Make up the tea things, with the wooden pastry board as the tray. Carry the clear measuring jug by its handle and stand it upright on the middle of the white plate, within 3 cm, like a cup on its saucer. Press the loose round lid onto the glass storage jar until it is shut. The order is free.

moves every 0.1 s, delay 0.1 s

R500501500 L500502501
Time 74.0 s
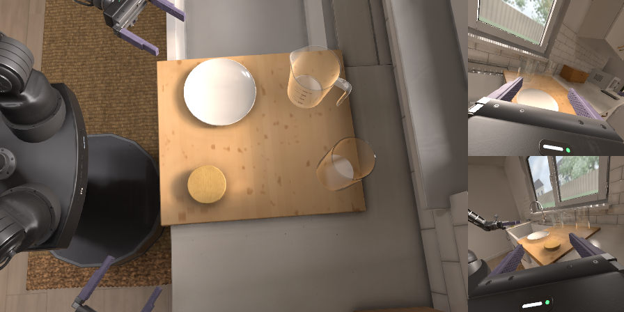C577 R447712238552507585586498448110e330697192 L462711376585507448450486415110e355643389

R500498500 L500499500e495498500
R500491501e500489501 L500492500e495491499
R500484501e500481501 L500484500e494484499
R500479500e500477501 L500479501e492481499
R500478500e499477501 L500479501e492480500
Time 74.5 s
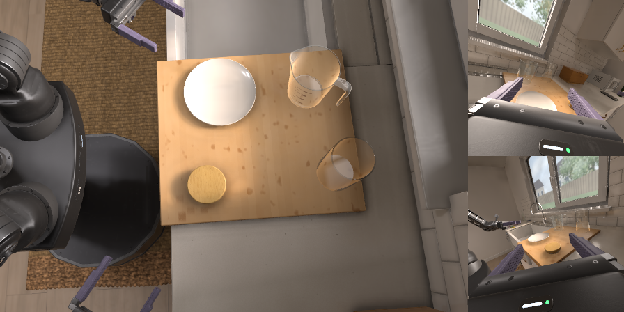C577 R448706238551507585586498448110e330693192 L462705376585507448450486415110e355639389

R499482501e499479500 L500483501e497480500
R500490501e500485500 L500490500e501484500
hold
R500501500
hold
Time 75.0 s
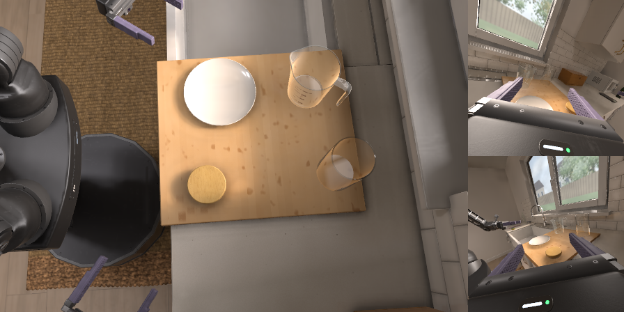C577 R448699238551507585586498448110e330685192 L462699376585507448450486415110e356630389

hold
hold
R508495506499503502500
R517489512498507504500
R524487517497511506500
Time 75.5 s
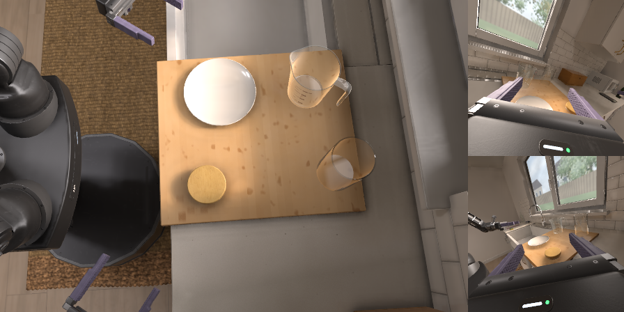C577 R450697240554509584584500446110e330683192 L462699376585507448450486415110e355630389

R527489521496514507500
R526495524495515507500
R525500524496515508500
R529503520496515508500
R534505516496515508500
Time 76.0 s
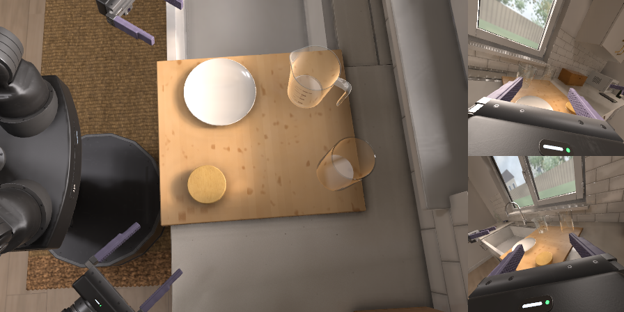C577 R464694252571524566567506426110e332667197 L462699376585507448450486415110e355630389

R537507516496515507500
R538509519495515507500
R536513524495515508500
R533517530496515507500
R526521535496515507500
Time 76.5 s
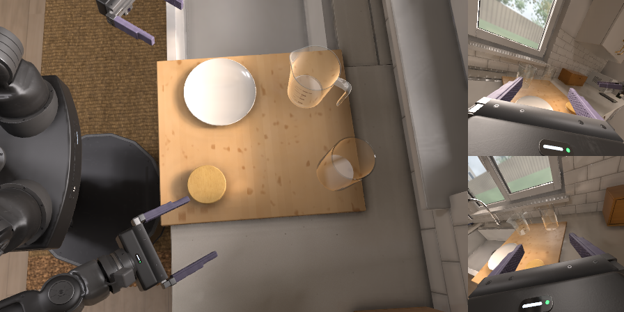C577 R484699262581540542543507410110e352646204 L462699376585507449450486415110e355630389

R518526537496514507500e547463545
R510531537496513506500e542466555
R504533536496512505500
R496536533497512506500
R490538529497512506500
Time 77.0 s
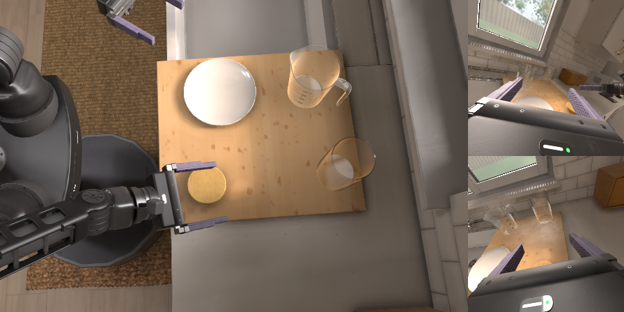C577 R491714282583553519519504402110e377628230 L462699377585507449450486415110e355630389

R483538520497511506500
R478535513497509505500
R479527505497507504500
R484518501498505503500
R491510499
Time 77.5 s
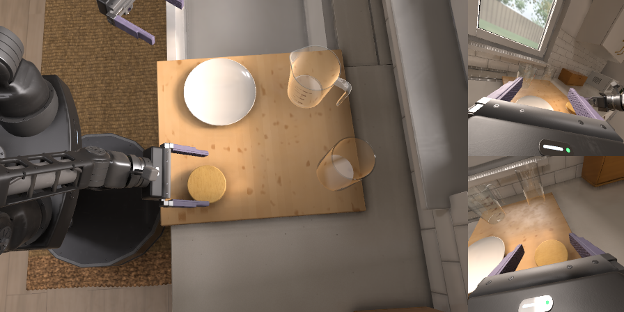C577 R482731291579561501501500400110e384624260 L462699377585507448450486415110e355630389

R497504499
hold
hold
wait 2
R500503499
hold
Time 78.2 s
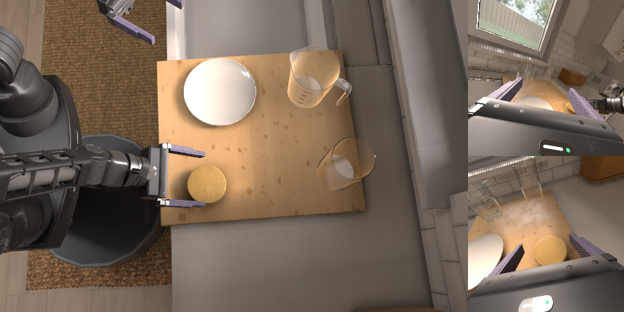C577 R481732291579562500500500400110e384624262 L462699377585507448450486415110e355630389

hold
hold
R505510499
R510519498
R510523499
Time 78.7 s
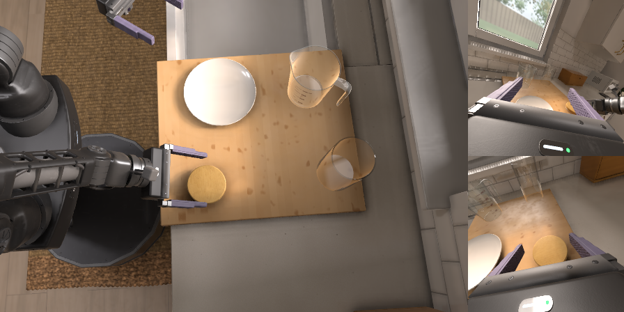C577 R482735291579562500500500400110e386625264 L462699377585507448450486415110e355630389

R506522500
R501519499
R497516498e511504502
R497510498e506502497
Re500499496
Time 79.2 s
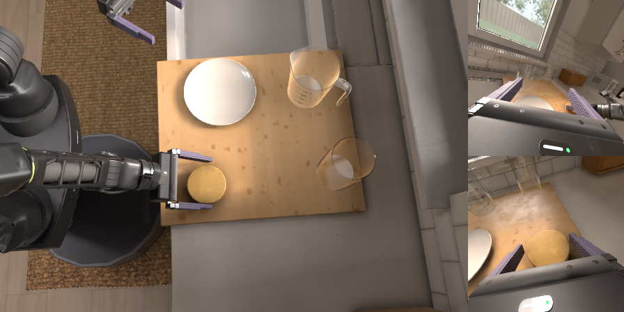C577 R484745291579562500500500400110e396629272 L462699377585507448450486415110e355630389

R499501499
R499501499500500500460
R499501499500500500460
R500501499500500500460
hold
R499501499500500500460
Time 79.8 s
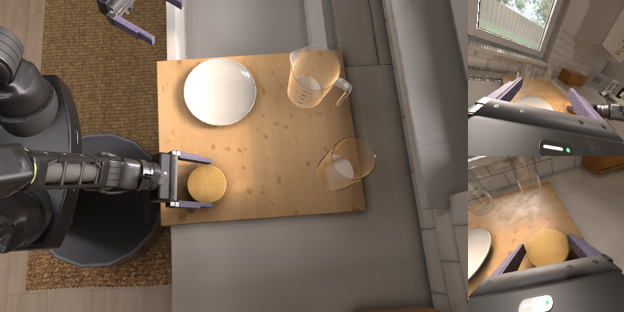C577 R484745291579562500500500400099e397629271 L462699377585507448450486415110e355630389

R499501499500500500490
R499501499500500500490
R500501499500500500490
hold
hold
R499501499
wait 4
R502489500
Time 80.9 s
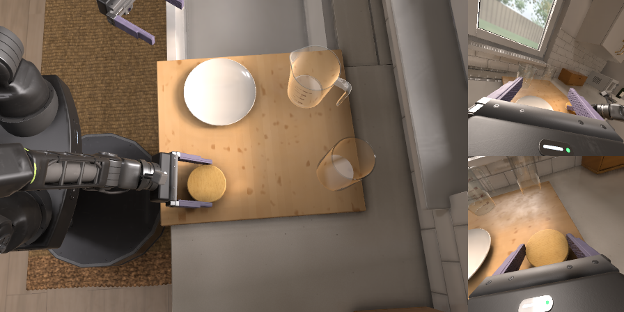C577 R484745291578562500500499400098e397629271 L462699377585507448450486415110e355630389

R505476502
R509466506
R514461511
R522462516500499500500
R530466519
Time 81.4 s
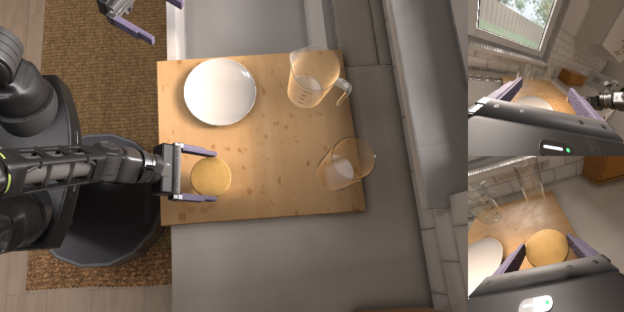C577 R488731294578562500500500400098e388625265 L462699377585507448450486415110e355630389

R536470516500498499500
R540472510
R543474504
R545477500500498500500
R546479496
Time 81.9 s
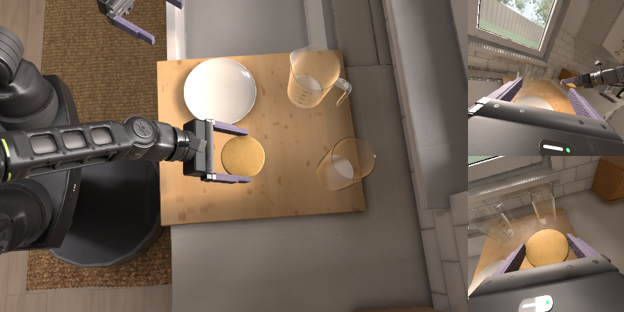C577 R509713301578562501502500400098e391627270 L462699377585507448450486415110e355630389

R546480494501498499500
R544482493
R541484492500499499500
R532488492500499500500
R521492494500499500500
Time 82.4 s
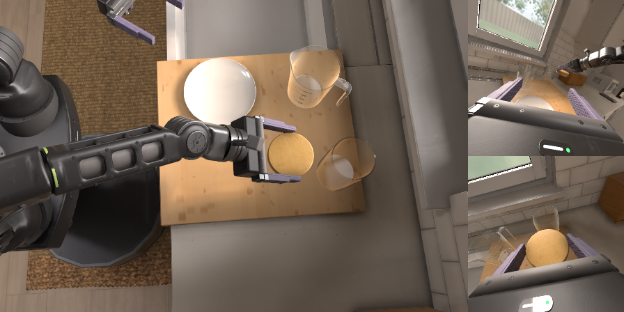C577 R534702299578562504505500400098e407633265 L462699377585507449450486415110e355630389

R509496496
hold
hold
hold
hold
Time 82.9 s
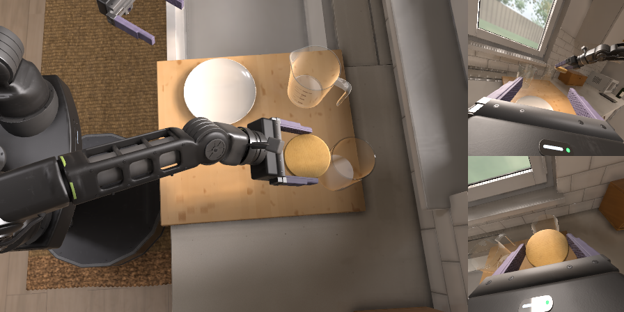C577 R540700297578562505506500400098e411636263 L462699377585507448450486415110e355630389

hold
hold
R498500499
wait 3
R511500500
R525500501
R538502501
R545501502
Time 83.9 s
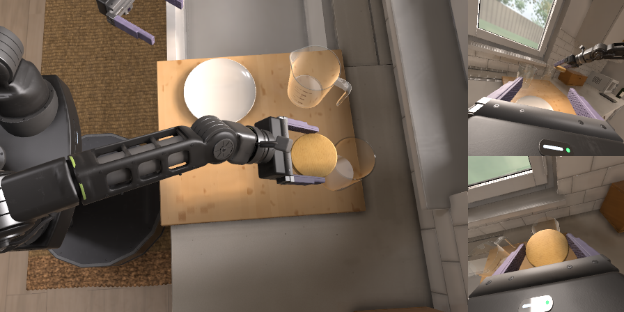C577 R546700297578562504506500400098e416639264 L462699377585507448450486415110e355630389

R544500502
R539501502
R525506500
R511510499
R502510500
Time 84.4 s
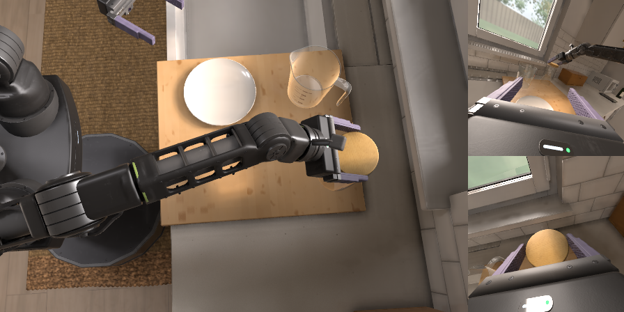C577 R567702298578563505506500400098e434660267 L462699377585507448450486415110e355630389

R499511499
hold
R499502499
hold
hold
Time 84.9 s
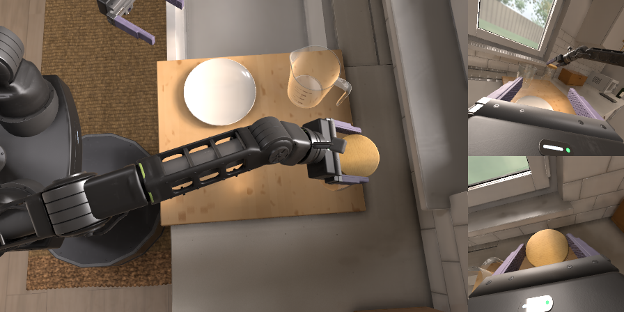C577 R568705298578562505506500400098e435661268 L462699377585507448450486415110e355630389

hold
hold
hold
R498499498
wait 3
R498508499
R498515499
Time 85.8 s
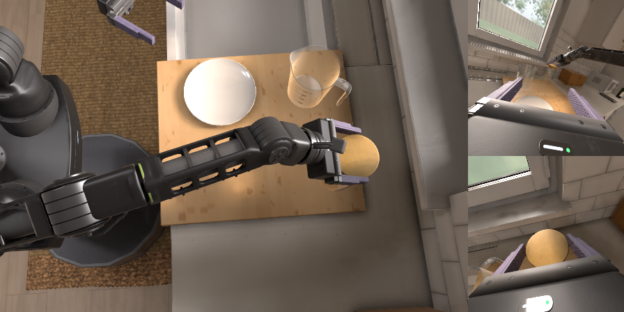C577 R568705298578562505506500400098e434661267 L462699377585507448450486415110e355630389

R499517499
R498523499
R498524499
R499525499
hold
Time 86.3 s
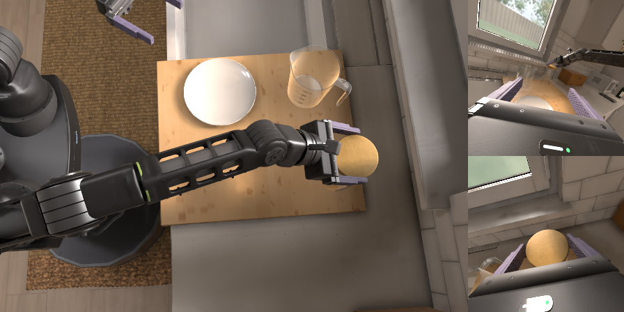C577 R568706298581559505506500400098e434660268 L462699377585507448450486415110e356630389

R499523499
R499517499
R499509499
R499502499
R499496499
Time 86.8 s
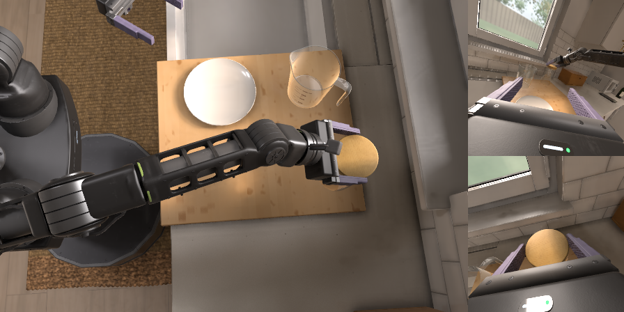C577 R568707298580560505506500400098e434661268 L462699377585507448450486415110e355630389

R498494499
hold
R498495499
hold
hold
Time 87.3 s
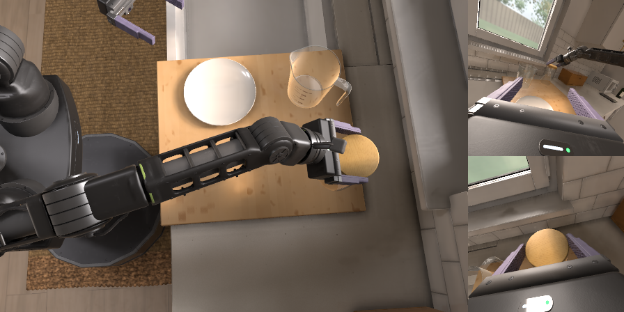C577 R568706298578562505506500400098e435661267 L462699377585507448450486415110e355630389

hold
R498503499
R498506499500500500512
R498505499
hold
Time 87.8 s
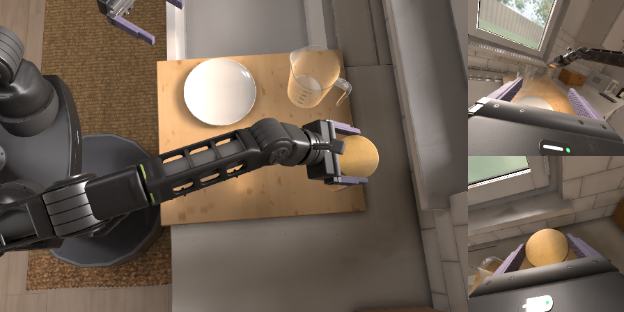C577 R568707298578562505506500400100e435661267 L462699377585507448450486415110e355630389

hold
R498500499
R495490498
R491480497
R480479489
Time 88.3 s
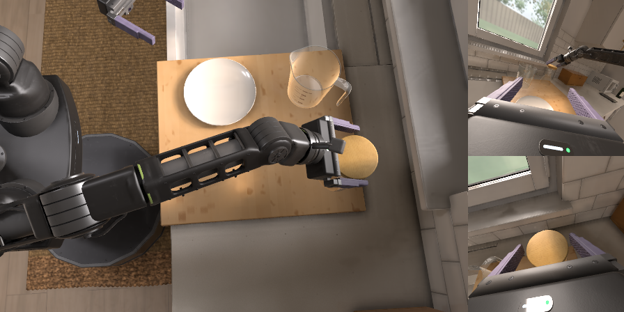C577 R567704298578562505506500400110e434660267 L462699377585507448450486415110e355630389

R470482480
R463487473
R460493471
R462496472
R466497474
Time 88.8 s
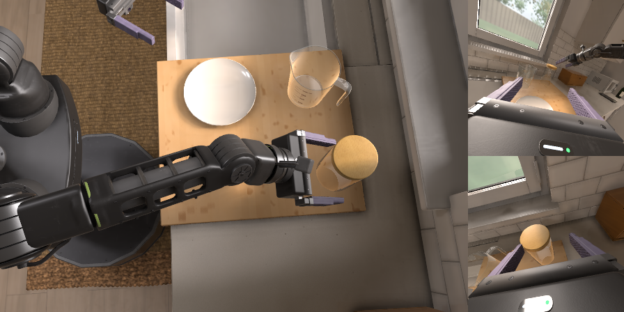C577 R550696286579562505506500400110e419642256 L462699377585507448450486415110e355630389

R473498480
R481499487
R490500493
R497501497500500500500
R499501499
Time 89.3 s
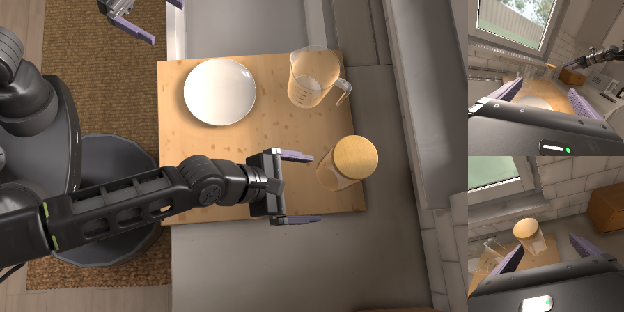C577 R539695279578562505506500400110e408634249 L462699377585507448450486415110e355630389

hold
L501501500500500500460
L511501499501500501460
L524502497503500503460
L536503496504499504500
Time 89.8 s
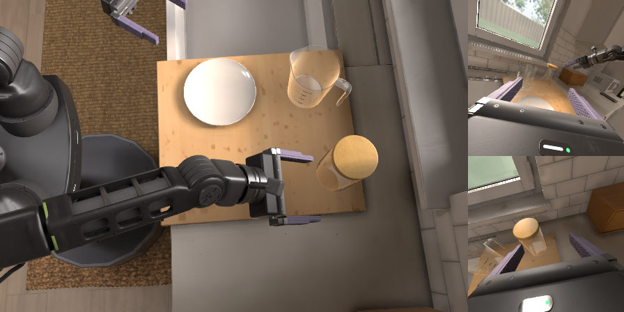C577 R539695279578562505506500400110e408634249 L466699376585509448450486415110e357630389

L544503496504498505460
L549503495505498506460
L550503495506498506460
L550503495505498505467
L549503493505498505500
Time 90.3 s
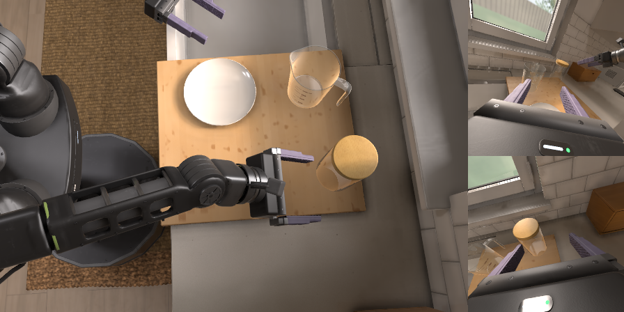C577 R539695279578562505506500400110e408634249 L492701374584522451452490413067e373629387

L549503492506499506500
L549502491506498506500
L549503489506498506500
L549503488505498506500
L548503487505498506500e536511479
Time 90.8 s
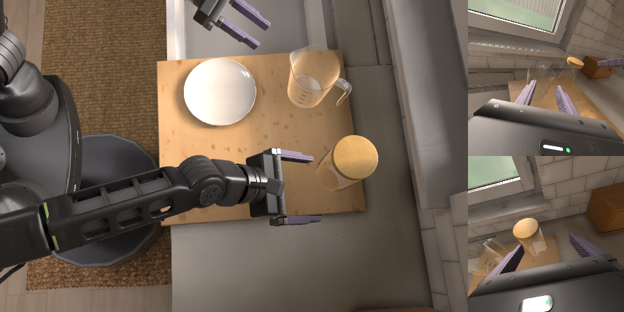C577 R539695279578562505506500400110e408634249 L519702368582537455455493411047e393632381

L547502485506498505500e536513475
L547502483506498505500
L546502481506498506500
L542502480505498505500
L538502479505498504500
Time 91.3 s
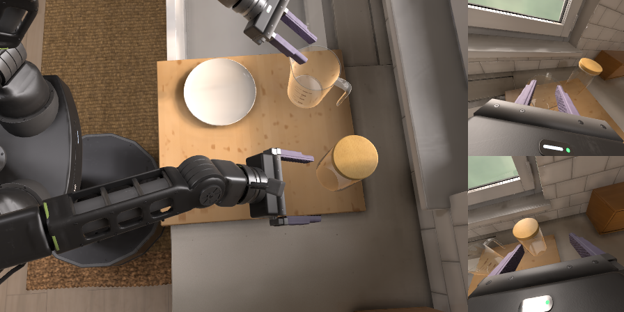C577 R539695279578562505506500400110e408634249 L546704359577550462457497410047e413641367

L529502484504498503500
L519501487503499502500
L508500494
hold
L499500501
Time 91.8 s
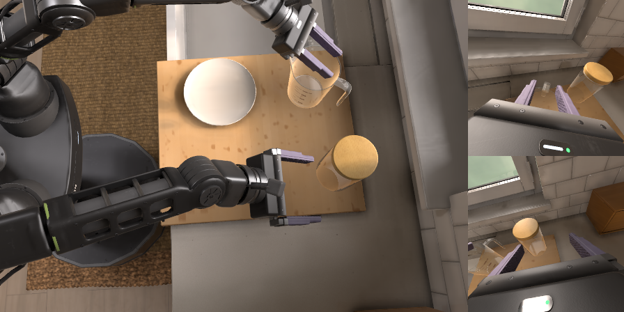C577 R539695279578562505506500400110e408634249 L557704352575556466458500409047e424651358

hold
L500502499
L505508495500500501500
L512516491501499502500
L519521487501499502500
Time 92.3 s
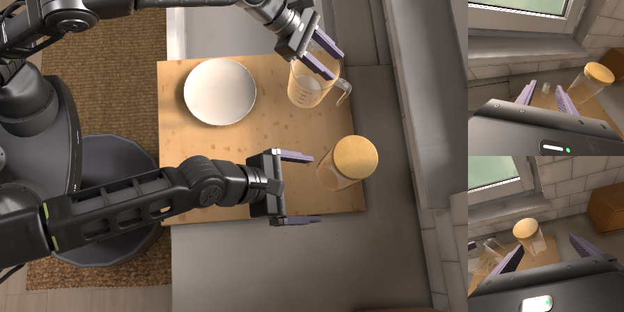C577 R539695279578562505506500400110e408634249 L559706350575557466459500409047e425653357

L522522485501500502500
L519520489
L515515492
L513511494
L510509495
